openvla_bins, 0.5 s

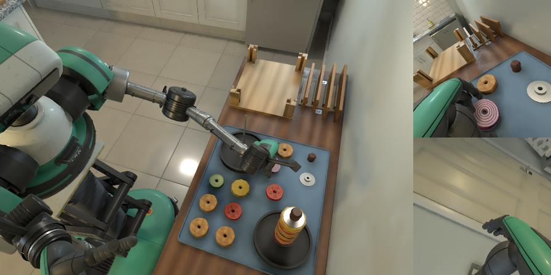R -104 192 356, 97 -12 -19, 1 87 -49, 96, tips 15 -12 123, 21 106 124, 4 106 125, -13 107 122, -28 104 102. L 214 87 932, 23 58 78, -35 80 -49, 45, tips 15 -6 125, 15 -88 126, 6 -44 74, -10 -40 66, -22 -39 59. Base. Camera 855, -6 -58 -82

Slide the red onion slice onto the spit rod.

128 128 128 128 128 128 255 128 128 128 128 128 128 128 128 128 128 128 128 128 128 128 128 127 128 128 128 128 89 128 122 128 128 135 128 128 128 128 128 128 128 128 128 128 128 128 128
